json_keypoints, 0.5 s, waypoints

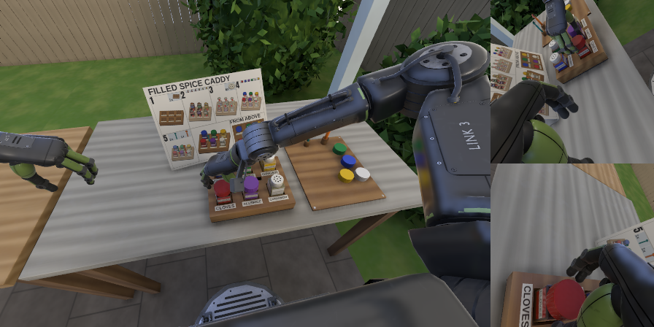R 409 -1 99, 0 -2 -100, 47 88 -2, 60, tips 15 9 124, 24 85 125, 6 84 125, -10 41 65, -21 40 59. L 412 334 211, -1 0 -100, -17 99 0, 61, tips 15 -9 125, 24 -85 126, 6 -85 125, -10 -40 66, -21 -39 60. Base. Head -11 50. Camera 99 -12 567, 63 -12 -77, -19 -98 0
{"right": {"points": [409.6, 0.6, 218.6, 390.3, -36.8, 99.3, 427.9, 34.2, 98.0], "thumb": [14.6, 9.1, 124.4], "index": [23.7, 84.5, 125.4], "middle": [6.1, 84.3, 125.3], "ring": [-10.3, 40.7, 65.3], "little": [-21.5, 39.7, 58.9]}, "left": {"points": [412.7, 333.9, 330.9, 404.9, 373.6, 210.9, 418.6, 294.0, 210.9], "thumb": [15.1, -8.8, 124.7], "index": [24.1, -84.6, 125.5], "middle": [6.2, -84.8, 125.5], "ring": [-9.6, -40.4, 66.0], "little": [-21.4, -38.8, 59.7]}, "base": [0.0, 0.0, 0.000], "head": [-0.190, 0.873]}

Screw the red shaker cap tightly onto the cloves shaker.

{"right": {"points": [410.8, 0.6, 218.5, 410.2, -41.4, 99.1, 409.7, 39.0, 97.9], "thumb": [14.6, 9.2, 124.5], "index": [23.7, 84.7, 125.1], "middle": [6.1, 85.0, 125.3], "ring": [-10.3, 40.7, 66.3], "little": [-21.6, 38.7, 59.6]}, "left": {"points": [412.9, 333.5, 330.8, 405.1, 373.5, 210.9, 418.8, 293.6, 210.8], "thumb": [15.1, -8.4, 124.7], "index": [23.3, -85.5, 125.4], "middle": [6.2, -85.7, 125.4], "ring": [-9.6, -40.5, 64.6], "little": [-21.2, -38.8, 59.7]}, "base": [0.1, -0.4, 0.000], "head": [-0.187, 0.873]}
